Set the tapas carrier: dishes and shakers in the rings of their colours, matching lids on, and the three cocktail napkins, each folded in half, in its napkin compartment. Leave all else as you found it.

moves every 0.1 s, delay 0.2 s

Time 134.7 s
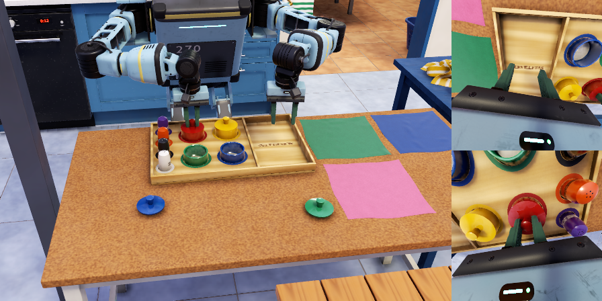C535 R470699568501600500401501487021e395646583 L543685550500600500400500505050e586638614

hold
hold
hold
R500500500500500500523
hold
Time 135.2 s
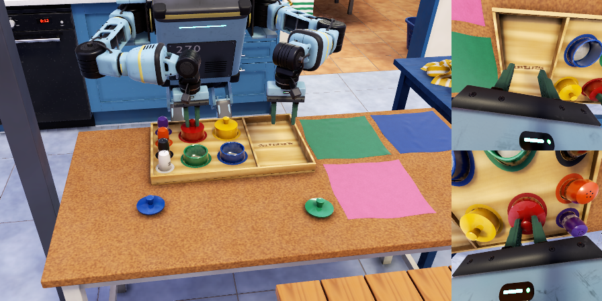C535 R470699568501600500401501487021e395646583 L543685550500600500400500505050e586638614

hold
hold
hold
hold
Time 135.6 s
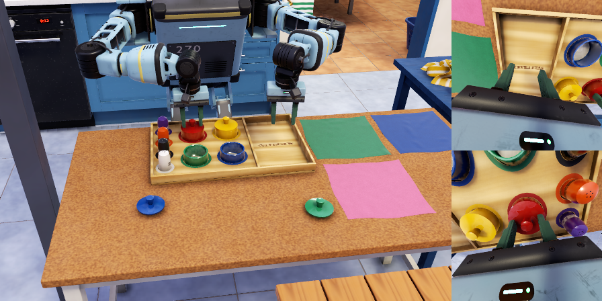C535 R470699568501600500401501487044e395646583 L543685550500600500400500505050e586638614

R500497500
R500492500
R500484500
R498477499
R491472494500502500500
R483471488500504501500
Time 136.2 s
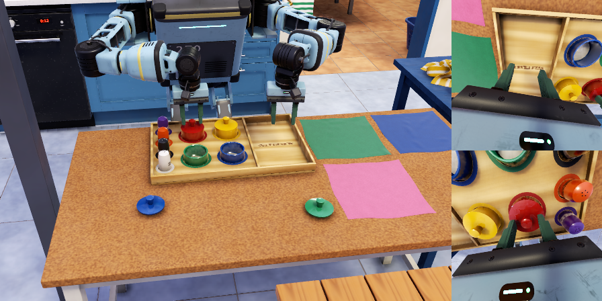C535 R470694568501600500401501487044e395642583 L543685550500600500400500505050e586638614

R475480481500506501500
R470491477500508500503
R466497475500509500500
R466498475500509500500
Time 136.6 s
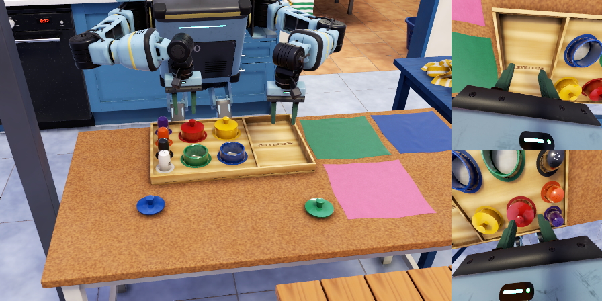C535 R460683561501600500400501496047e388638584 L543685550500600500400500505050e586638614

R467499474500509501500
R467500474500509501500
R467500475499508500500
R467499476499508500503
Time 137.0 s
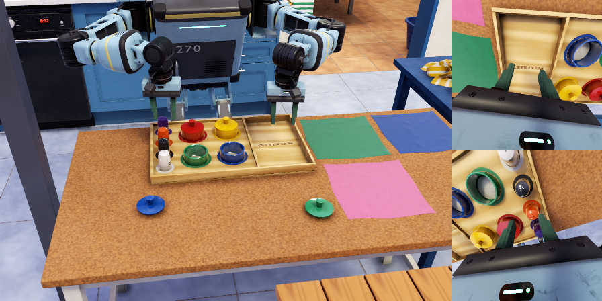C535 R445683550500600500400500510047e380638587 L543685550500600500400500505050e586638614

R472499479500507501500
R478500484500505501500
R486500489500504500500
R492500493
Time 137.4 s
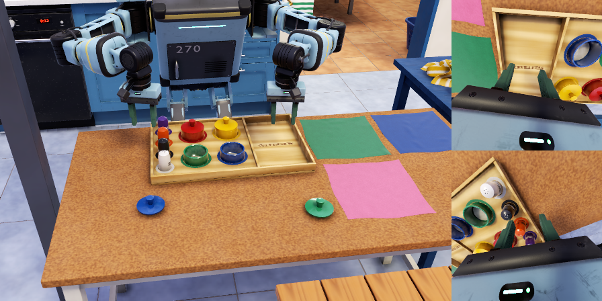C535 R433683541500600500402500519050e375638590 L543685550500600500400500505050e586638614

R496500497
hold
hold
hold
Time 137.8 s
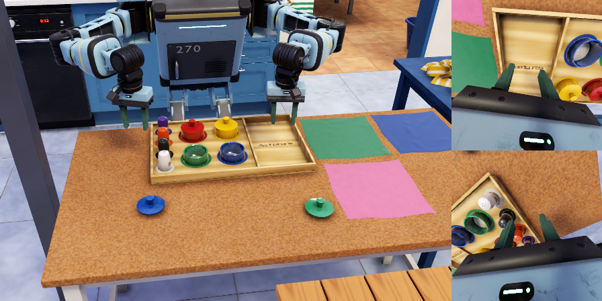C535 R430683539500600500402500521050e374638590 L543685550500600500400500505050e586638614

B503501500
B512503500
B526507500
B539510500
B548512501
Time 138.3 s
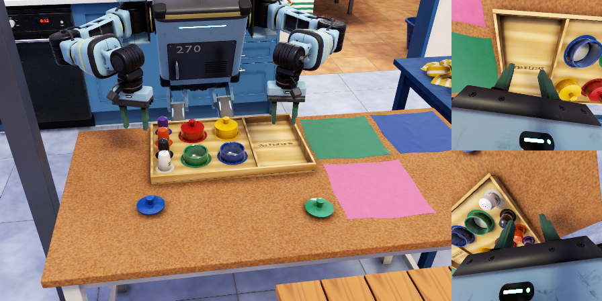C535 R431682537500600500402500521050e377638585 L544684548500600499400500505050e588638609

B555514501
B558515500
B557515500
B553514501
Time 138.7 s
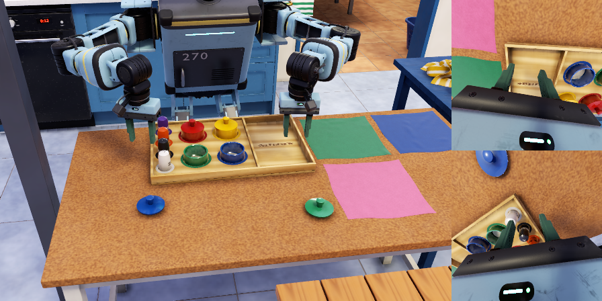C535 R442682512500600500402500521050e386638562 L555685523500600500400500504050e598638587

B547512501
B537510500
B525507500
B512503500
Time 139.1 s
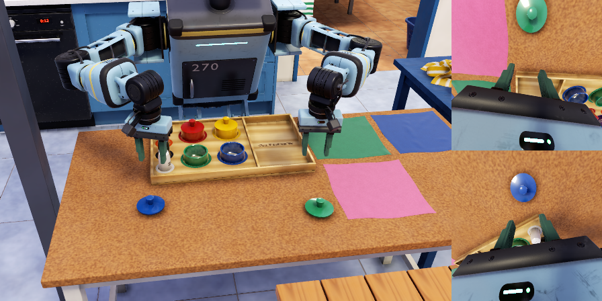C535 R451683491500600500402500521050e395638542 L564686502500600500400500504050e606638567

hold
hold
hold
hold
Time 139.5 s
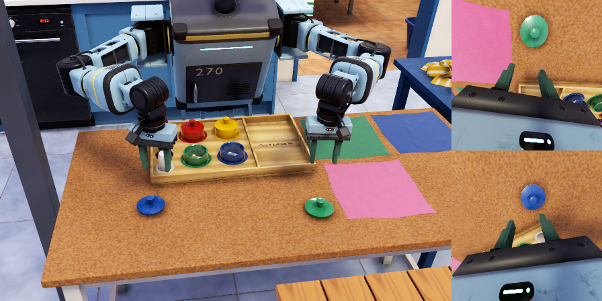C535 R452683489500600500402500521050e396638539 L565685500500600500400500504050e607638564

hold
hold
hold
R499502500 L500502498
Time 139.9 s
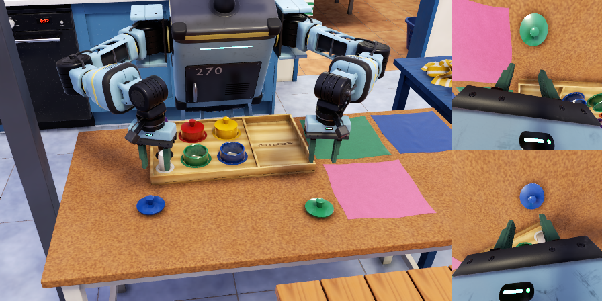C535 R452683489500600500402500521050e396638539 L565685500500600500400500504050e607638564

R498505499 L500504495
R496510498 L499507490
R494515497 L498510485
R492520496 L497514479
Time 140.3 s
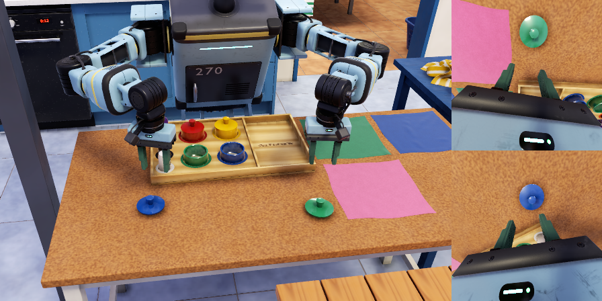C535 R450686488500600500402500521050e395639540 L565687497500600500400500504050e606638563

R491524496 L497518476
R492527496 L497522476
R494527497500501500497 L498524479500500500497
R496527498 L499527485
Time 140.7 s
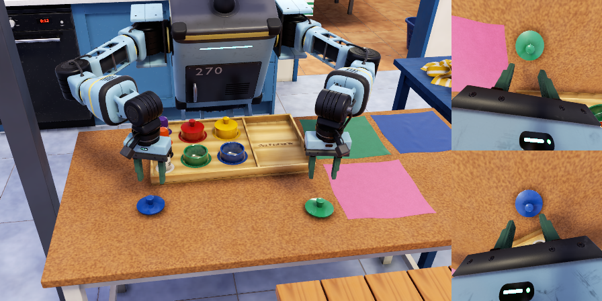C535 R447695487500600500402500521050e394644541 L563694488500600500400500504050e597642558

R497527499 L499529490
R499524500 L500527495
R500518500 L500521498
R500511500 L500514500
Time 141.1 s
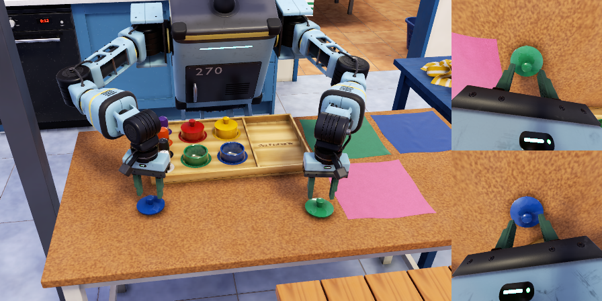C535 R446707486500600500402500522047e393649541 L563706483500600501400500504047e590648555

R500507500 L500508500
R500504500
hold
hold
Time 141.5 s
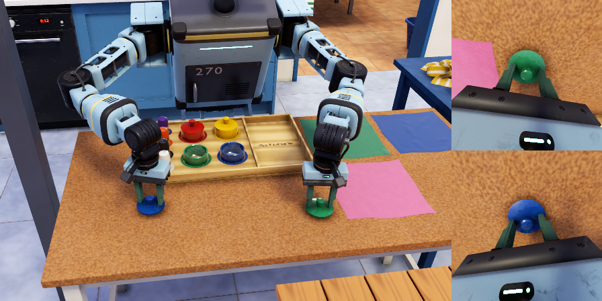C535 R446710486500600500402500522047e394651542 L563711483500600500400500504047e590650555

hold
R500499500500500500493 L500500500500500500493
hold
R500500500500500500493 L500500500500500500493
hold
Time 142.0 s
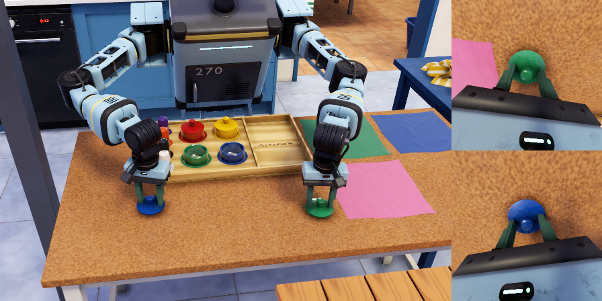C535 R446710486500600500402500522040e394651542 L563711483500600500400500504040e590650555

R500500500500500500493 L500500500500500500493
hold
R500500500500500500493 L500500500500500500493
hold
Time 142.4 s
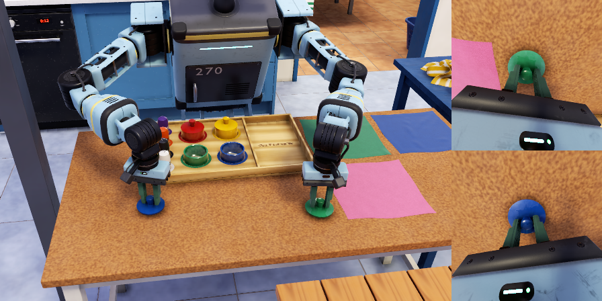C535 R446710486500600500402500522026e394651542 L563711483500600500400500504027e590650555

R500500500500500500493 L500500500500500500493
hold
hold
hold
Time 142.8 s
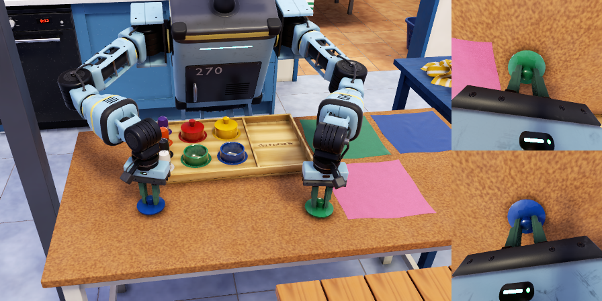C535 R446710486500600500402500522021e394651542 L563711483500600500400500504021e590650555

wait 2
R500497500500499500500 L500497500
R500494500 L500492500e502492500
R500487500500499500500 L500483501
R500482500500498500500 L500475501
R500475500500497500500 L499466501
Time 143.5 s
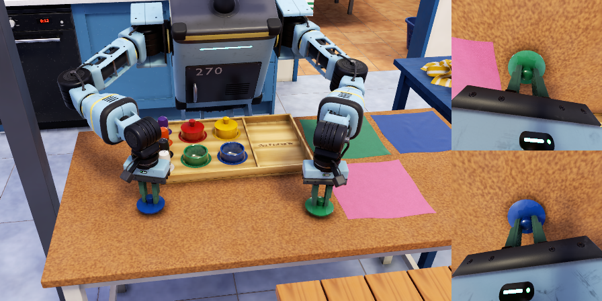C535 R446706486500600500402500520021e393650541 L563706483500600500400500504021e591647555

R500470500500497500500 L496460502
R500468500500497500500 L489461507500501500500
R500469501500497500500 L480468512500502500500
R500474501500498500500 L472480517500503500500e502489501
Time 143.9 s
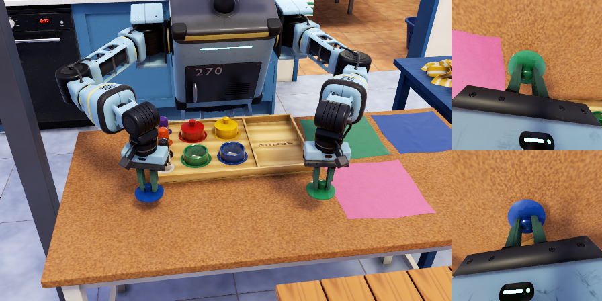C535 R446694486500600500401500516021e393645541 L560689485500600500400500505021e592640555

R499480500500498500500 L466490521500503500500
R500487499 L464496522500503500500
R500492500 L463499522501503500500
R500496500 L463500523501503500500
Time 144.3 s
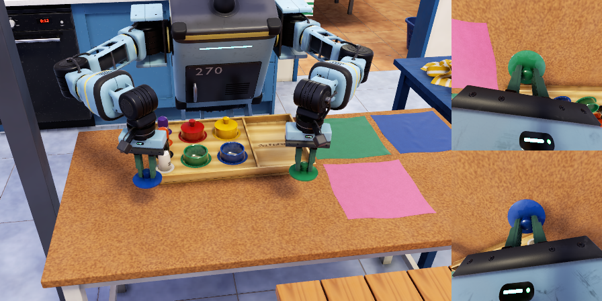C535 R446686486500600500401500513021e393641541 L545685494500600500400500510021e592637556

L463500523500503500500
L463499523500503501500e489498495
L463499522500504501500
L463499522500504500500
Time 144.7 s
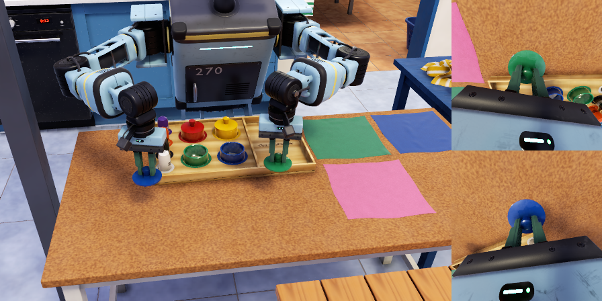C535 R446685486500600500401500513021e393640541 L531685503500600500401500514021e589638554

L463500523500503500500
L463500523501503500500
L464499522501503500500
L464499522500503500500e479497495
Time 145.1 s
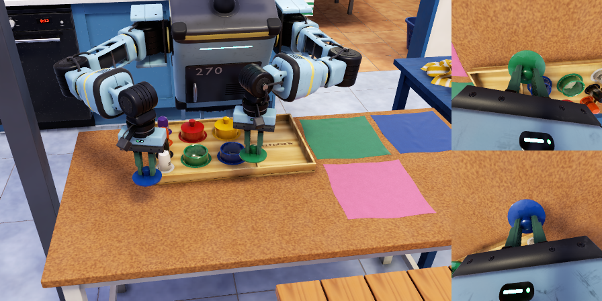C535 R446685486500600500401500513021e393640541 L514685513500600500402500519021e581638551

L463500523500503501500e477497495
L463499523500503500500
L463499522500503500500
L463499522500504500500
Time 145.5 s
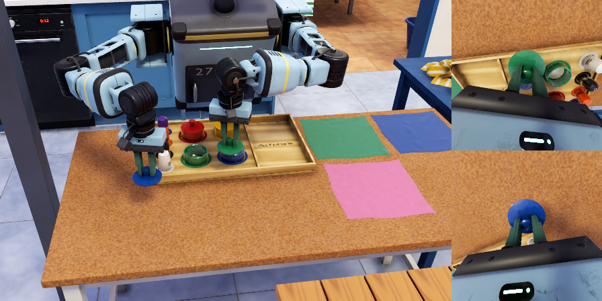C535 R446685486500600500401500513021e393640541 L498685523500600500403500523021e570637549

L464500523500504501500
L465505522500503501500
L468510520500503500500
L478517513
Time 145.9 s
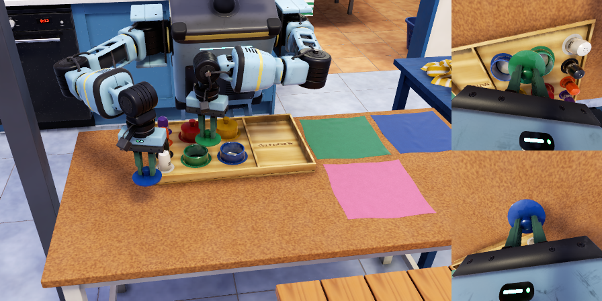C535 R446685486500600500401500513021e393640541 L482686533500600500404500529021e558638548

L489521506e492508501
L497518502
L500510500
L500505500
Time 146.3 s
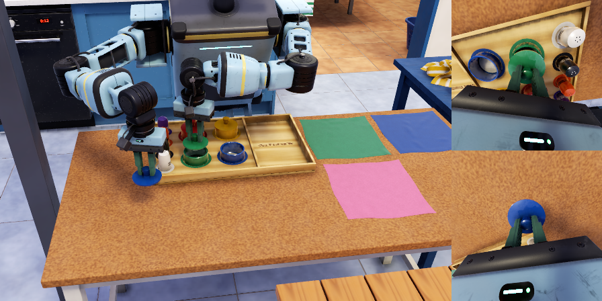C535 R446685486500600500401500513021e393640541 L476693537500600500405500530021e552641549

hold
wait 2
L500500500
L500501499
L500502498
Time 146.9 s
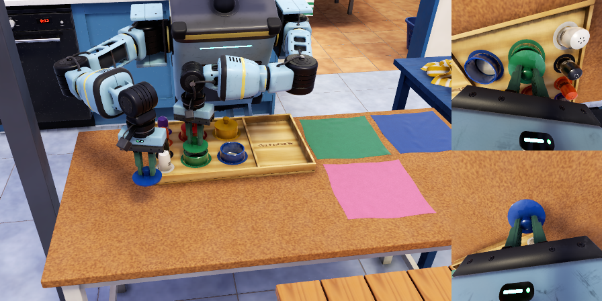C535 R446685486500600500401500513021e393640541 L476695537500600500405500530021e552642549

L500502498
L500502498
L500502499
L500502500
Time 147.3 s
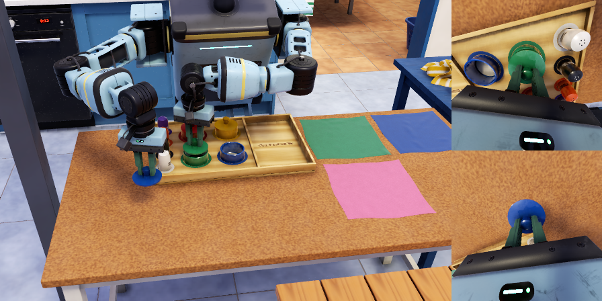C535 R446685486500600500401500513021e393640541 L476696536500600500405500530021e552643549

L500503500
L500504500
L500504500
L500504500
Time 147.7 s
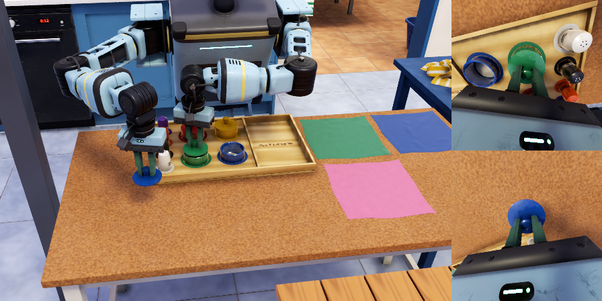C535 R446685486500600500401500513021e393640541 L476697536500600500405500530021e552644549

L500504500
L500504500
L500505500
hold
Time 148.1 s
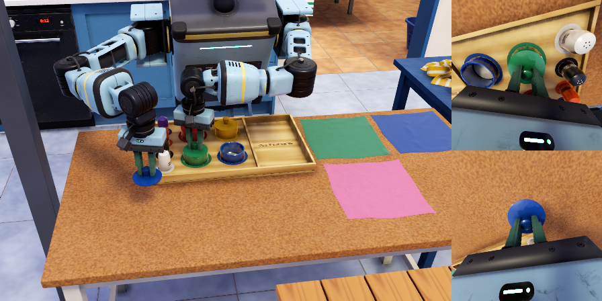C535 R446685486500600500401500513021e393640541 L476699536500600500405500530021e552645549

L500500500
hold
hold
L500500501
hold
